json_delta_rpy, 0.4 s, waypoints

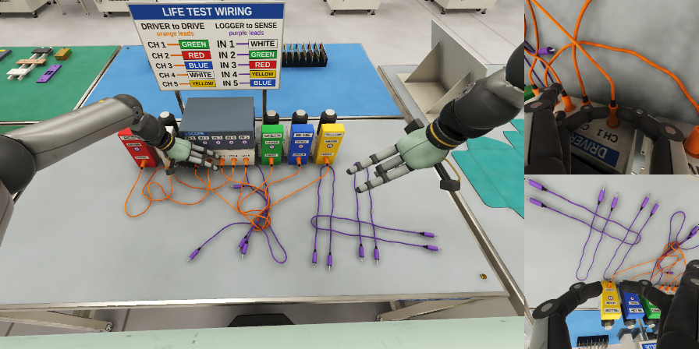R 455 -315 246, 17 16 -97, -28 95 10, 23, tips 0 -21 128, 23 102 130, 0 20 130, -23 103 129. L 667 212 35, 12 -41 -90, 15 91 -39, 6, tips 0 14 130, 23 -78 145, 0 -9 130, -23 -77 145. Base. Head -2 53. Camera 127 -1 694, 60 -2 -80, -3 -100 0

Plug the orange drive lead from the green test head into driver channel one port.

{"right": {"position": {"x": 0.7, "y": -0.5, "z": -0.6}, "rotation": {"roll": 0.1, "pitch": 0.1, "yaw": 0.0}, "thumb": {"thumb_x": 0.0, "thumb_y": 0.1, "thumb_z": 0.1}, "index": {"index_x": 0.0, "index_y": 1.0, "index_z": -0.6}, "middle": {"middle_x": 0.0, "middle_y": -0.3, "middle_z": -0.1}, "ring": {"ring_x": 0.0, "ring_y": -0.4, "ring_z": -0.2}}, "left": {"position": {"x": 13.1, "y": -6.7, "z": 4.1}, "rotation": {"roll": -0.4, "pitch": -0.8, "yaw": -2.2}, "grip": 0.00, "thumb": {"thumb_x": 0.0, "thumb_y": -17.1, "thumb_z": -11.9}, "index": {"index_x": 0.0, "index_y": 0.6, "index_z": 0.0}, "middle": {"middle_x": 0.0, "middle_y": 22.8, "middle_z": -18.2}, "ring": {"ring_x": 0.0, "ring_y": 0.1, "ring_z": 0.1}}, "base": {"forward": -0.1, "left": 0.0, "turn_left": 0.0}}
